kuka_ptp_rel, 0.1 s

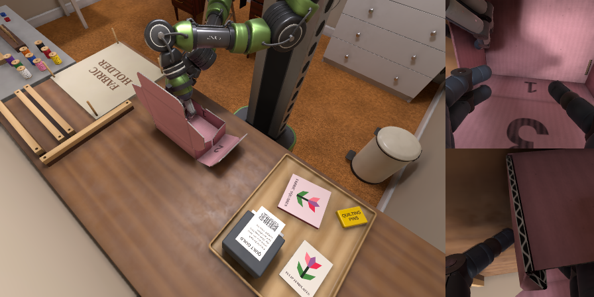R joints -28 -9 94 -47 -76 -43, 496 -116 30, 58 12 -81, -7 99 9, 11, tips 0 -12 144, 12 17 145, -12 14 145. L joints -34 21 79 -33 -113 -68, 526 -23 122, 5 -12 -99, 6 99 -12, 59, tips 0 39 146, 12 -37 147, -12 -37 147. Torso joints 739. Base. Camera 824 408 690, -41 -34 -84, -65 76 1

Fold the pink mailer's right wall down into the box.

R: GRIP(0.0)
L: PTP_REL {A1 -0.07, A2 0.87, A3 -1.42, A4 1.38, A5 0.27, A6 1.00}
L: GRIP(53.6)
L: SET_thumb({thumb_x 0.0, thumb_y 3.1, thumb_z 0.8})
L: SET_index({index_x 0.0, index_y -4.2, index_z 1.0})
L: SET_middle({middle_x 0.0, middle_y -4.2, middle_z 1.0})
